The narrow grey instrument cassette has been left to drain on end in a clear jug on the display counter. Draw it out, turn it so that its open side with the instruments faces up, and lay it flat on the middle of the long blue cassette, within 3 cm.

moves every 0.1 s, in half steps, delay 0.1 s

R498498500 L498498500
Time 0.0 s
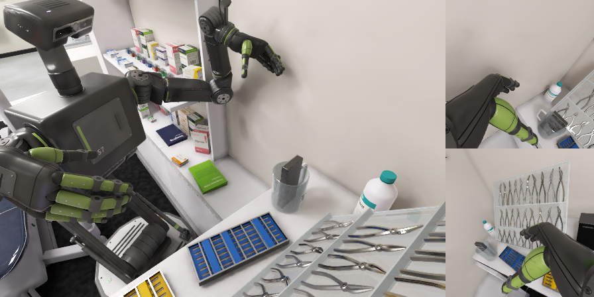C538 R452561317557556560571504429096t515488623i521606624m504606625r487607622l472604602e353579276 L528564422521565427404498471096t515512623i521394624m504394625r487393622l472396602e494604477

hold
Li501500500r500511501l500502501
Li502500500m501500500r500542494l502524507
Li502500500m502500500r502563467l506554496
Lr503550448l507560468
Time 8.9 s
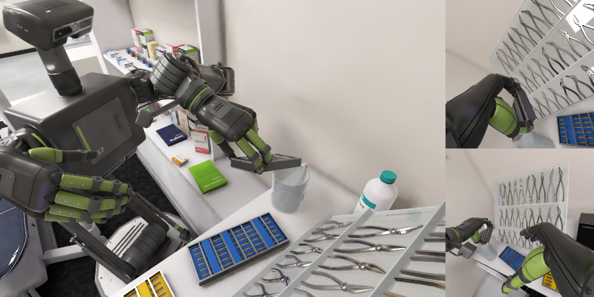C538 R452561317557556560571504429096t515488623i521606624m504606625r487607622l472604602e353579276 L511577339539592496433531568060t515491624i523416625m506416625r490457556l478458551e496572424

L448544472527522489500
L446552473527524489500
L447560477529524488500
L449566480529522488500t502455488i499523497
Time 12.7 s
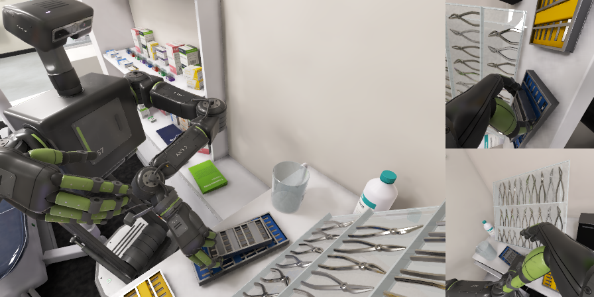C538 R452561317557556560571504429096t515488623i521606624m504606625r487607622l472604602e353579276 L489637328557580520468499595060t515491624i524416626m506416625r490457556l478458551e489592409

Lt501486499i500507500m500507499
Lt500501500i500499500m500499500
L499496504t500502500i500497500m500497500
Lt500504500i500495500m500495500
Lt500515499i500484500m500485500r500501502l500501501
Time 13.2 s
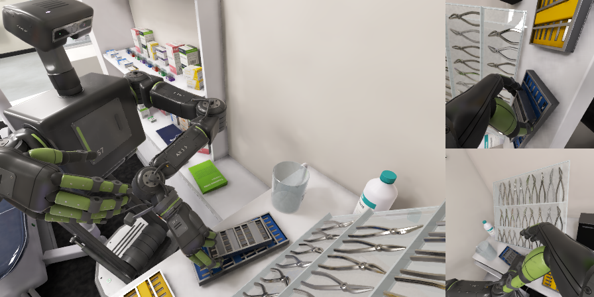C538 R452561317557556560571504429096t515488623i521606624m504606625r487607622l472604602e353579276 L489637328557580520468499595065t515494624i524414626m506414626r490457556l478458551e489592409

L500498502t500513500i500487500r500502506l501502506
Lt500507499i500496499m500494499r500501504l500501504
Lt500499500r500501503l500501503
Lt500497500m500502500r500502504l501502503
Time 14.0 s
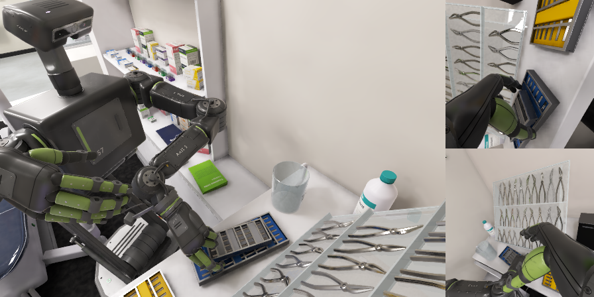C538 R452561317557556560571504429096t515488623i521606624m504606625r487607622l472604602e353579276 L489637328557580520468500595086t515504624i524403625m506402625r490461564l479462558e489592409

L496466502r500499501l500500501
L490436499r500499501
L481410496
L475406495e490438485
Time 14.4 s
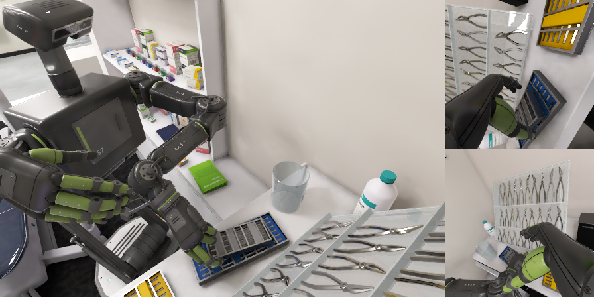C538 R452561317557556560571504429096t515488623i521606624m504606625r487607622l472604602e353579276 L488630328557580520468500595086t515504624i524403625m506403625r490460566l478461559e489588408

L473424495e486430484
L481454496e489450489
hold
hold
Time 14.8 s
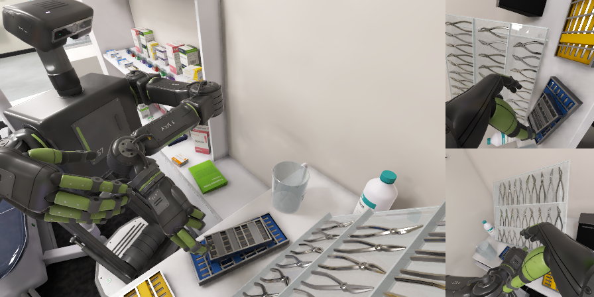C538 R452561317557556560571504429096t515488623i521606624m504606625r487607622l472604602e353579276 L484614326557580519468500595086t515504624i524403625m506403625r490460566l478461559e487576405

L501498504
hold
hold
hold
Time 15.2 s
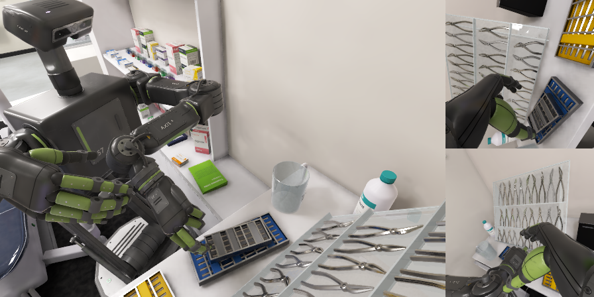C538 R452561317557556560571504429096t515488623i521606624m504606625r487607622l472604602e353579276 L484614326557580519468500595086t515504624i524403625m506403625r490460566l478461559e487575405

hold
hold
hold
hold
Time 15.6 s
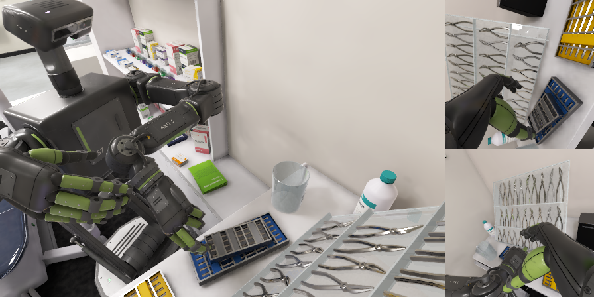C538 R452561317557556560571504429096t515488623i521606624m504606625r487607622l472604602e353579276 L484613326557580519468500595086t515504624i524403625m506403625r490460566l478461559e487575405

hold
hold
hold
hold
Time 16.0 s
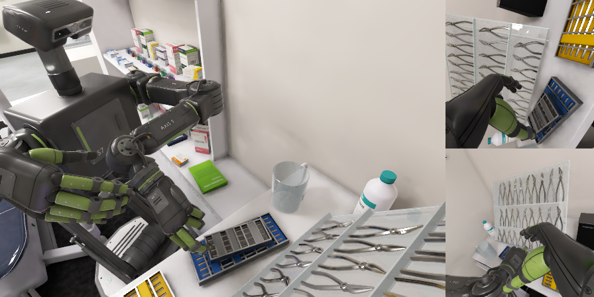C538 R452561317557556560571504429096t515488623i521606624m504606625r487607622l472604602e353579276 L484614326557580519468500595086t515504624i524403625m506403625r490460566l478461559e487575405

done
